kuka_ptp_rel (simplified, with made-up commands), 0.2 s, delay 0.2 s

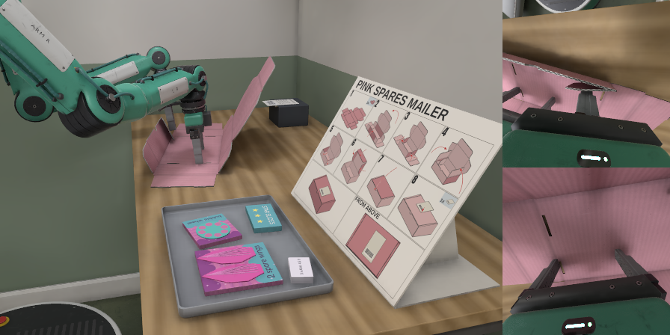R joints 35 -6 -56 67 20 -90 64, 552 98 16, 9 -2 -100, 19 98 0, 110. L joints 3 3 7 105 17 -102 -15, 494 270 48, 12 -23 -96, 22 95 -20, 0. Torso joints 787. Base. Camera 387 -1108 436, 24 90 -36, 97 -26 0

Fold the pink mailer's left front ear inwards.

R: PTP_REL {A1 -0.04, A2 0.04, A3 -0.03, A4 0.18, A5 -0.03, A6 -0.08, A7 0.06}
R: GRIP(109.5)
L: PTP_REL {A1 2.59, A2 2.30, A3 1.88, A4 -2.72, A5 2.01, A6 1.20, A7 -1.98}
